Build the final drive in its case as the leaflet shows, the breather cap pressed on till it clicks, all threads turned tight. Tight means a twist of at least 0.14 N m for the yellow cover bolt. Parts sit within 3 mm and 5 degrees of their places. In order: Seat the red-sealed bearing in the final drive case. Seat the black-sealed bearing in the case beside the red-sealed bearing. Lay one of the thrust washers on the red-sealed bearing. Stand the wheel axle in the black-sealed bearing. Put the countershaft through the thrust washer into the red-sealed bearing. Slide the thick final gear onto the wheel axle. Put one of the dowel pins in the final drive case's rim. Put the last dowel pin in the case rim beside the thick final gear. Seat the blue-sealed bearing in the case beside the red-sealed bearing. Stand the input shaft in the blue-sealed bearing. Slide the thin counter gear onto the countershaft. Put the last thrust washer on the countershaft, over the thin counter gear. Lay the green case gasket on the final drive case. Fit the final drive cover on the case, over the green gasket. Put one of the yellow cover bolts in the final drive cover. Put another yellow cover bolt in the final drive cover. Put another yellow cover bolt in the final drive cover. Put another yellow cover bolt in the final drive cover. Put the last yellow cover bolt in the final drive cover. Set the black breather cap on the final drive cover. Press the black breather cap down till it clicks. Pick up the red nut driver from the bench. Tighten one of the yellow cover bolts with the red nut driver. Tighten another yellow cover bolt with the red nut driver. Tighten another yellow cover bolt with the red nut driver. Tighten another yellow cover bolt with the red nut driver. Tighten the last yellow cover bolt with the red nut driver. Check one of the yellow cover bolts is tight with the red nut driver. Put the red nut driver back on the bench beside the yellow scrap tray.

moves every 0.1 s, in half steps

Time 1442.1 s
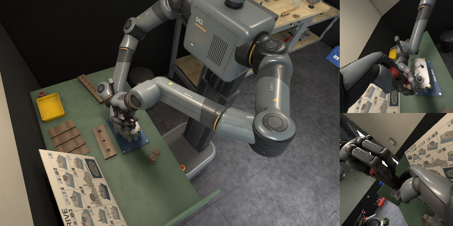C555 R482683361593499463463502407004t517536623i524557625m506557625r486557621e474656479 L477670364501600499579499438020t520471623i525433624m506436624r487460559e572602308

L502498504502528500500t496489497i499508498m500505498r500499498
L502500502
L502500500500502500500r500499499
Lt500488497m500504499r500499499
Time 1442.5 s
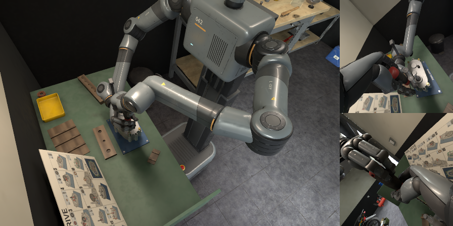C555 R482683361593499463463502407005t517535623i524557625m506557625r486557621e474656480 L477670364500600500570500429020t516471622i525433624m506437623r487459558e571602309

Rt499502501
Lt500494498i500505499m500502499
Lt500499500i500501500m500500499r500501501
Rt500503499 Lt500500499i500500499m500499500
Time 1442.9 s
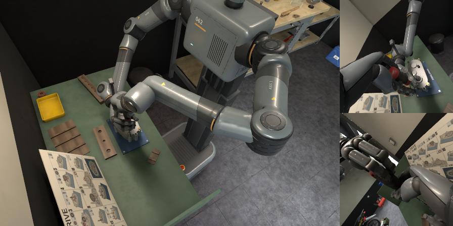C555 R482683361593499463463502407006t516535625i524557625m506557625r486557621e474656480 L477670364500600500571500429023t516474623i525432624m506437623r487458557e571602309

Lt501500500i500499500m500498500
Rt500504499 L500500502t500500499i500499500m500497500
Rt500503499 Lt500501500i500498500m500497500
Rt501503499 Lt500506500i501493500m500489500r500500503
